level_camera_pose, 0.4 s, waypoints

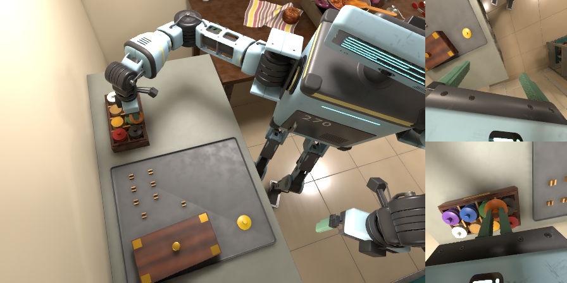R -225 810 510, 0 100 0, 28 -1 -96, 14. L 354 589 64, -1 100 0, 95 1 -32, 110. Base. Camera 946, 7 89 45, 100 -8 0
R444703377500600500528499404014 L588647266499600500595501468110 B500500500

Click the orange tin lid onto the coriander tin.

R424704390501600500528500404000 L589647266500600500595500468110
